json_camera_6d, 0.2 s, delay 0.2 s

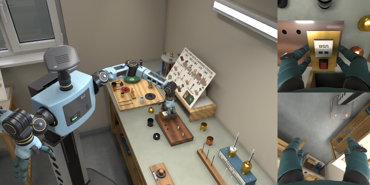R -395 273 892, 0 80 60, 52 -51 69, 112, tips 19 -66 131, 19 66 131, -19 66 131, -19 -66 131. L 211 147 1656, 1 81 59, -32 -56 77, 66, tips 19 41 130, 19 -42 131, -19 -42 131, -19 41 131. Base. Camera 1175, 0 -80 -59
{"right": {"position": [-0.395, 0.273, 0.892], "rotation": [-0.854, -0.312, 0.416, 0.520, -0.508, 0.687], "gripper": 0.112, "thumb": [0.019, -0.066, 0.131], "index": [0.019, 0.066, 0.131], "middle": [-0.019, 0.066, 0.131], "ring": [-0.019, -0.066, 0.131]}, "left": {"position": [0.211, 0.147, 1.656], "rotation": [-0.947, 0.200, -0.251, -0.320, -0.558, 0.766], "gripper": 0.066, "thumb": [0.019, 0.041, 0.130], "index": [0.019, -0.042, 0.131], "middle": [-0.019, -0.042, 0.131], "ring": [-0.019, 0.041, 0.131]}, "base": [0.000, 0.000, 0.000]}

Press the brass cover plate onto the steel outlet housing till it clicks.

{"right": {"position": [-0.393, 0.272, 0.893], "rotation": [-0.854, -0.313, 0.415, 0.520, -0.507, 0.687], "gripper": 0.112, "thumb": [0.019, -0.066, 0.131], "index": [0.019, 0.066, 0.131], "middle": [-0.019, 0.066, 0.131], "ring": [-0.019, -0.066, 0.131]}, "left": {"position": [0.213, 0.150, 1.659], "rotation": [-0.947, 0.199, -0.253, -0.321, -0.558, 0.765], "gripper": 0.079, "thumb": [0.019, 0.047, 0.131], "index": [0.019, -0.047, 0.131], "middle": [-0.019, -0.046, 0.131], "ring": [-0.019, 0.047, 0.131]}, "base": [0.000, 0.000, 0.000]}
